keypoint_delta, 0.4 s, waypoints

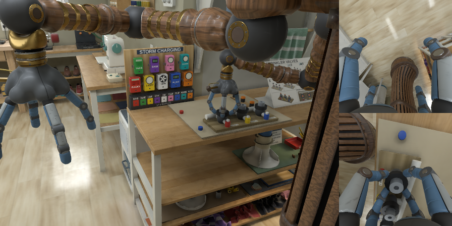R 284 547 1245, 0 100 -1, 23 1 97, 60, tips 0 -38 179, 41 0 179, -1 42 179, -39 0 179. L -293 312 550, 0 100 0, -65 1 76, 195, tips 0 110 179, 110 0 179, 0 -110 179, -110 0 179. Camera 639, 0 41 91, 100 0 0

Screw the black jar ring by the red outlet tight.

R498500499470500533528499471t500501499i500500500m500500500r501500499 L499501500
